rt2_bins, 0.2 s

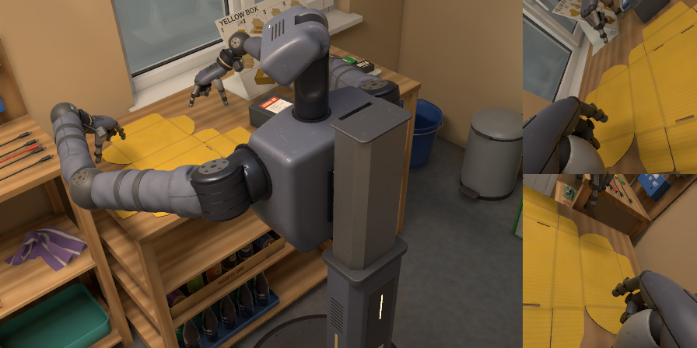R 708 -145 113, 5 9 -99, 49 87 11, 68, tips 15 -11 124, 15 101 125, 6 44 74, -10 40 66, -21 39 60. L 700 206 114, 16 -6 -99, -35 93 -11, 68, tips 15 11 123, 16 -102 125, 6 -44 75, -10 -40 67, -21 -39 60. Base. Camera -693 670 1064, 64 -46 -62, -62 -78 -6

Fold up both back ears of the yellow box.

0 128 128 94 128 128 128 124 128 135 128 128 123 125 128 128 128 128 128 128 128 128 128 128 128 95 128 128 128 125 128 121 128 128 134 125 128 128 128 128 128 128 128 128 128 128 128 128
